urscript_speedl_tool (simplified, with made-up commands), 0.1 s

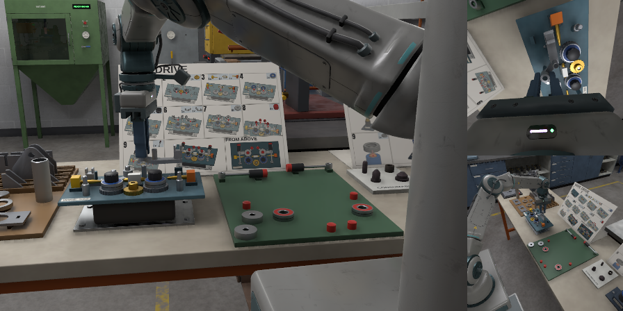R -183 235 900, 0 100 0, -3 0 -100, 18. Base. Camera 358, 0 27 96, 100 1 0

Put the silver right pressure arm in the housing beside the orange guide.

speedl(in_tool([0.000, 0.000, 0.000, 0.00, 0.00, 0.00]), a=5)
rq_move(233)
set_base([0.000, 0.000, 0.00])
